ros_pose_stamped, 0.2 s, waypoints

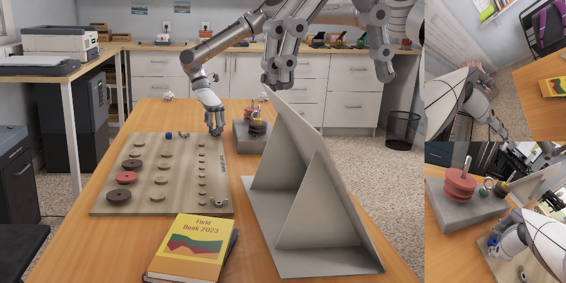R 485 -609 27, 0 1 -100, -26 97 0, 18, tips 16 33 134, 25 67 136, 7 68 136, -11 43 71. L 638 284 388, 0 0 -100, -100 0 0, 104, tips 9 10 133, 25 -112 135, 6 -113 135, -11 -113 131. Base. Camera 864 626 453, -27 -90 -34, -96 28 2
right_pose: {position: {x: 0.4854, y: -0.6089, z: 0.0267}, orientation: {x: -0.131, y: 0.991, z: 0.002, w: 0.001}}
right_gripper: {position: 0.0182}
right_thumb: {thumb_x: 0.0157, thumb_y: 0.0331, thumb_z: 0.1345}
right_index: {index_x: 0.0253, index_y: 0.0675, index_z: 0.1358}
right_middle: {middle_x: 0.0073, middle_y: 0.0677, middle_z: 0.1358}
right_ring: {ring_x: -0.0106, ring_y: 0.0432, ring_z: 0.0713}
left_pose: {position: {x: 0.6382, y: 0.2835, z: 0.3884}, orientation: {x: 0.707, y: -0.707, z: -0.001, w: 0.001}}
left_gripper: {position: 0.1037}
left_thumb: {thumb_x: 0.0088, thumb_y: 0.0100, thumb_z: 0.1331}
left_index: {index_x: 0.0249, index_y: -0.1124, index_z: 0.1349}
left_middle: {middle_x: 0.0065, middle_y: -0.1126, middle_z: 0.1353}
left_ring: {ring_x: -0.0113, ring_y: -0.1133, ring_z: 0.1313}
base: {forward: 0.0000, left: 0.0000, turn_left: 0.000}

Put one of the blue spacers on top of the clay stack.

right_pose: {position: {x: 0.4855, y: -0.6088, z: 0.0268}, orientation: {x: -0.131, y: 0.991, z: 0.003, w: 0.001}}
right_gripper: {position: 0.0009}
right_thumb: {thumb_x: 0.0167, thumb_y: 0.0382, thumb_z: 0.1345}
right_index: {index_x: 0.0254, index_y: 0.0615, index_z: 0.1357}
right_middle: {middle_x: 0.0073, middle_y: 0.0617, middle_z: 0.1357}
right_ring: {ring_x: -0.0106, ring_y: 0.0438, ring_z: 0.0705}
left_pose: {position: {x: 0.6381, y: 0.2836, z: 0.3884}, orientation: {x: 0.707, y: -0.707, z: -0.001, w: 0.000}}
base: {forward: 0.0001, left: 0.0000, turn_left: 0.000}
